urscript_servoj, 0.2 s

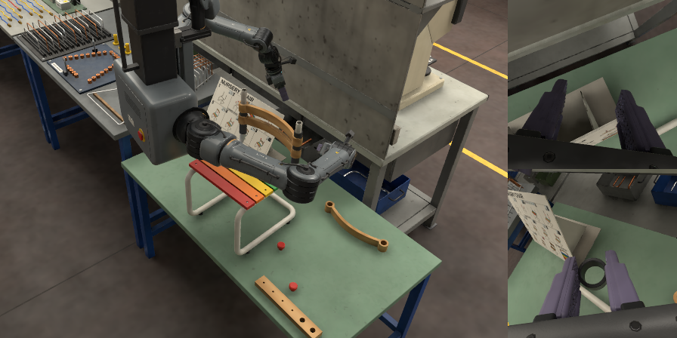R joints 84 67 -100 96 -27 32 -89, 559 -238 319, 27 80 -53, 73 -53 -43, 30. L joints 106 30 -114 85 -56 4 -56, 640 155 324, 33 -16 -93, -41 -91 1, 55. Torso joints 415. Base. Camera -540 -1407 1593, 42 63 -66, 85 -53 3
servoj([1.4736, 1.1653, -1.7471, 1.6742, -0.4713, 0.5672, -1.5521]) # right
rq_move(175) # right
servoj([1.8520, 0.5221, -1.9935, 1.4835, -0.9801, 0.0757, -0.9853]) # left
rq_move(107) # left
set_torso([0.415])
set_base([0.000, 0.000, 0.0000])

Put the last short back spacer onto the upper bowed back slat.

servoj([1.5624, 1.1007, -1.7492, 1.6997, -0.5366, 0.6351, -1.6054]) # right
rq_move(255) # right
servoj([1.8545, 0.5226, -1.9926, 1.4843, -0.9819, 0.0776, -0.9849]) # left
set_torso([0.413])
set_base([0.000, 0.000, 0.0001])
